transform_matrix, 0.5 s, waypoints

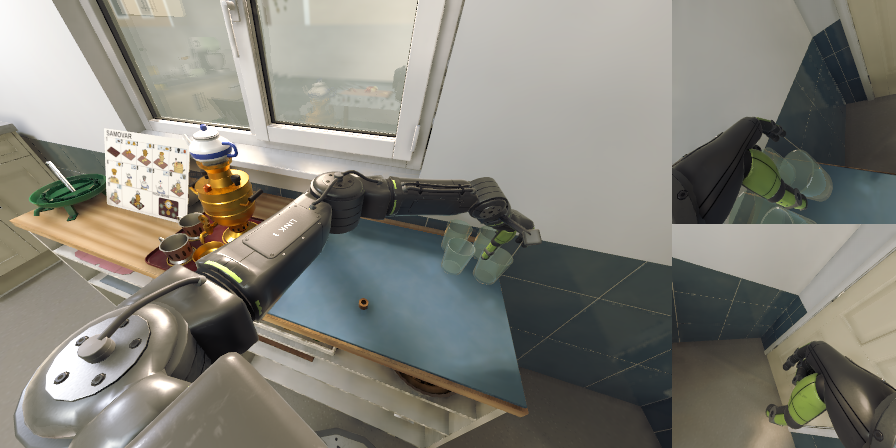R 341 -443 302, -1 -1 -100, 88 -48 0, 38, tips 15 10 124, 15 84 125, 6 43 74, -10 40 66, -22 39 60. L 673 -47 127, 16 -11 -98, -79 58 -19, 91, tips 15 6 124, 24 -99 125, 6 -100 126, -10 -40 66, -21 -39 60. Base. Head 37 40. Camera 90 48 553, 61 46 -64, 60 -80 0
right matrix: 0.484 0.875 -0.008 0.341 0.875 -0.484 -0.007 -0.443 -0.010 -0.004 -1.000 0.302; gripper: 0.038; thumb: 0.015 0.010 0.124; index: 0.015 0.084 0.125; middle: 0.006 0.043 0.074; ring: -0.010 0.040 0.066; little: -0.022 0.039 0.060
left matrix: -0.587 -0.794 0.161 0.673 -0.810 0.577 -0.109 -0.047 -0.006 -0.194 -0.981 0.127; gripper: 0.091; thumb: 0.015 0.006 0.124; index: 0.024 -0.099 0.125; middle: 0.006 -0.100 0.126; ring: -0.010 -0.040 0.066; little: -0.021 -0.039 0.060
base: 0.000 0.000 0.000
head: 0.648 0.700

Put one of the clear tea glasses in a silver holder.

right matrix: 0.483 0.875 -0.008 0.341 0.875 -0.483 -0.008 -0.442 -0.010 -0.003 -1.000 0.302; thumb: 0.015 0.011 0.124; index: 0.015 0.083 0.125; middle: 0.006 0.043 0.075; little: -0.021 0.039 0.060
left matrix: -0.585 -0.794 0.166 0.675 -0.811 0.574 -0.110 -0.045 -0.008 -0.199 -0.980 0.127; middle: 0.006 -0.101 0.126
